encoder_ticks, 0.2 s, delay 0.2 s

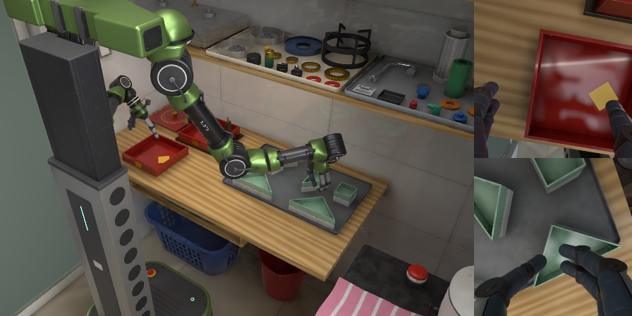R joints 47 21 78 39 -110 75, 470 -546 124, 5 -4 -100, -40 -92 2, 15, tips 0 -17 145, 12 16 147, -12 16 147. L joints 26 -14 119 41 -110 78, 376 282 122, 13 3 -99, 6 -100 -2, 126, tips 0 75 145, 12 -74 147, -12 -74 147. Torso joints 723. Base. Camera -743 -1027 1183, 66 47 -59, 57 -82 -1
2587,2291,2938,2491,801,2903,15,0,-17,145,12,16,147,-12,16,147,2340,1894,3400,2516,801,2936,126,0,75,145,12,-74,147,-12,-74,147,723,0,0,2048

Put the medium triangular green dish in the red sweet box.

2594,2293,2933,2492,799,2897,15,0,-17,145,12,16,146,-12,16,146,2334,1886,3411,2515,804,2940,126,0,75,145,12,-74,147,-12,-74,147,723,50,64,2048
